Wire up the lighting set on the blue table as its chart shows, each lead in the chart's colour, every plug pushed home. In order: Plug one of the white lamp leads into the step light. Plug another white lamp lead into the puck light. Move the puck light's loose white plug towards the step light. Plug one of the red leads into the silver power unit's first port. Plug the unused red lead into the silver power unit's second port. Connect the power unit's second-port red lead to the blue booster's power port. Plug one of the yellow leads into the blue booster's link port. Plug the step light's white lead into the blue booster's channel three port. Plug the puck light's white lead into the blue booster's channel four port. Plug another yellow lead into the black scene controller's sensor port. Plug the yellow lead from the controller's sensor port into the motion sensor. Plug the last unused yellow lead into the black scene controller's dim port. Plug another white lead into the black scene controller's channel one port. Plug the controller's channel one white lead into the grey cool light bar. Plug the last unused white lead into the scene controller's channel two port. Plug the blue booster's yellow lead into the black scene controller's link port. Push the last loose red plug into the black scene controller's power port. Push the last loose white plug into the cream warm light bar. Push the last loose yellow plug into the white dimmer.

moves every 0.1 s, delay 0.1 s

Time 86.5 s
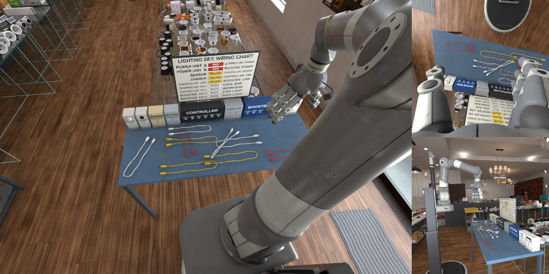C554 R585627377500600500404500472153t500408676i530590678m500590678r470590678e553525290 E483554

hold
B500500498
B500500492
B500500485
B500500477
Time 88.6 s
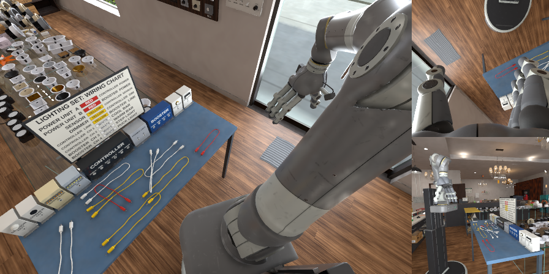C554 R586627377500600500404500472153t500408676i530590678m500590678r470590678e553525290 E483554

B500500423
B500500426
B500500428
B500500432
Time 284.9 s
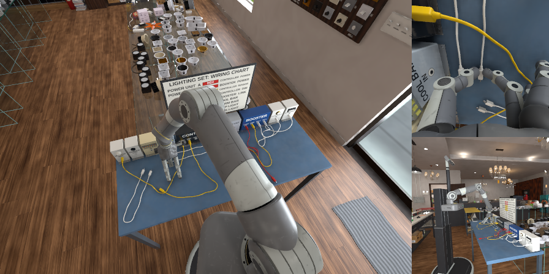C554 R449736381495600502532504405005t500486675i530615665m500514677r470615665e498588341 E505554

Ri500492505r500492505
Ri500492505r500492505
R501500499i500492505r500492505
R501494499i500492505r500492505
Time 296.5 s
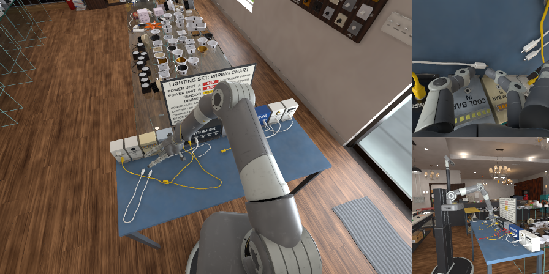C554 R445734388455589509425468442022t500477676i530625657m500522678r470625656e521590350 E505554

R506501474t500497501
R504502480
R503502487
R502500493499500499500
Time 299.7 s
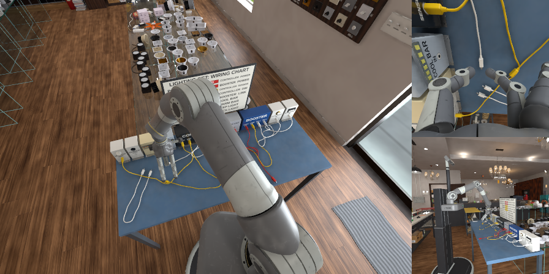C554 R446724378495600502530504405022t500476676i530625657m500522678r470625656e495578334 E505554

hold
hold
R502507500500498500500e505506507
R504513500500495500500e509511512
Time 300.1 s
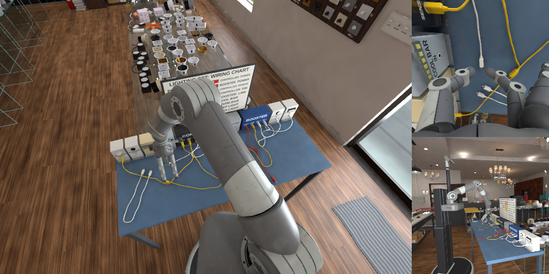C554 R447725378495600502532504405022t500476676i530625657m500522678r470625656e496579336 E505554

R505515501500494500500e507512510
R504515501500495500500e506513509
R502516500500497500500e506515510
R501516501500499500500e502514507
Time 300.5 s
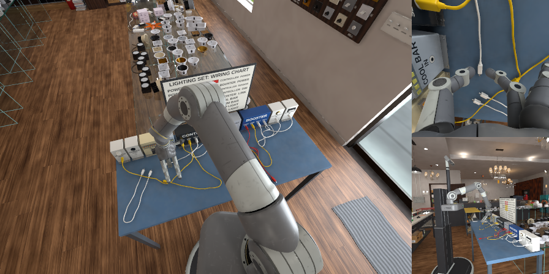C554 R448732379495600502539503408022t500476676i530625657m500522678r470625656e499585340 E505554

R501513499
R500508499
hold
R500502500
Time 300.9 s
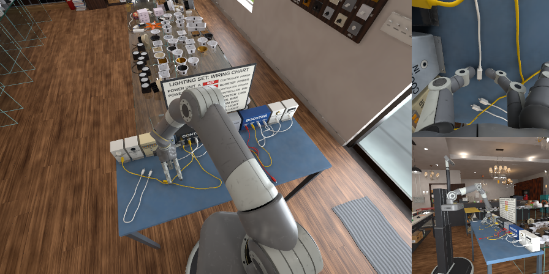C554 R448736379495600501539503408022t500476676i530625657m500521677r470625656e498588341 E505554

Rm500501501
hold
Rt500504500m500498501
Rt500505500m500496501
Rt500505500
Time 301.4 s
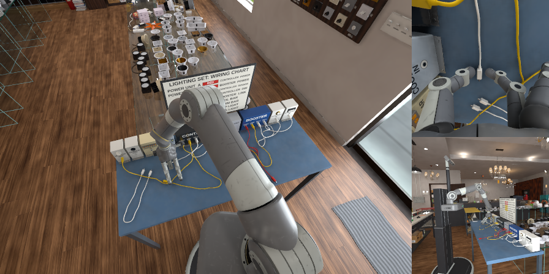C554 R448736378495600501539503408020t500478676i530625657m500521678r470625656e498588341 E505554

Rt500505500m500495500
Rt500505500m500495500
Rt500505500m500495500
Rt500505500m500496500
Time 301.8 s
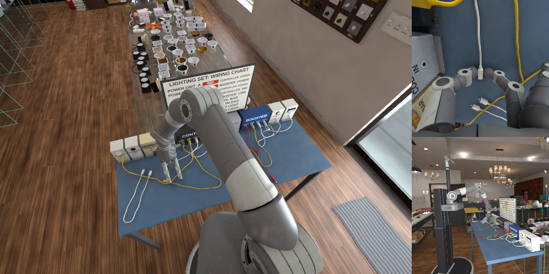C554 R448736378495600501539503408011t500483676i530625657m500517678r470625656e499588341 E505554

Rt500504499i500499501m500494498r500499501
Rt500512494i500494505m500481491r500494505
Rt500519490i500493506m500469484r500493506
Rt500521489i500493506m500466482r500493506
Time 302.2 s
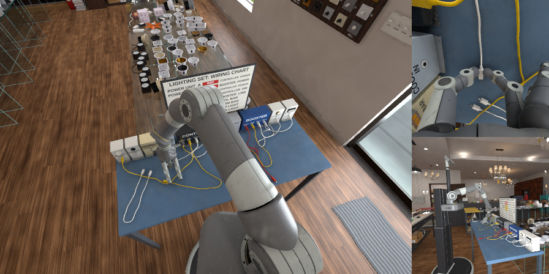C554 R448736379495600502539503408006t500486675i530621660m500515677r470621660e499588341 E505554

Ri500492506r500492506
Ri500492506r500492506
Ri500492506r500492506
Ri500492505r500492505
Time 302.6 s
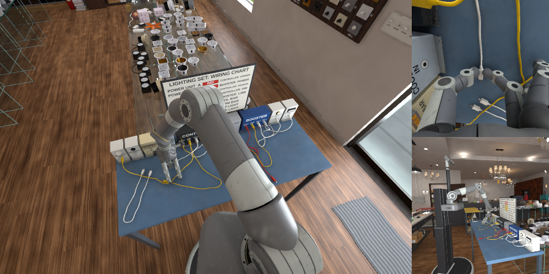C554 R448736379495600502539504408005t500486675i530612667m500514677r470612667e499588341 E505554

R501500499i500492505r500492505
R501495499t500521490i500493504r500492505
R500488500500501500500i500493504r500492505
R500481501499504500500
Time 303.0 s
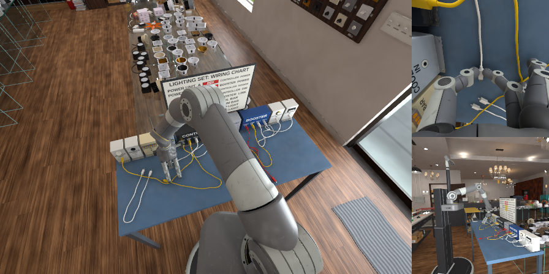C554 R448733378495600502538503408005t500486675i530603673m500514677r470604672e499586340 E505554

R501477501497508499500i500495502r500496502
R502479502494514498500
R502485503492520498500i500497501r500498501
R502491504491523499500i500496501r500498501
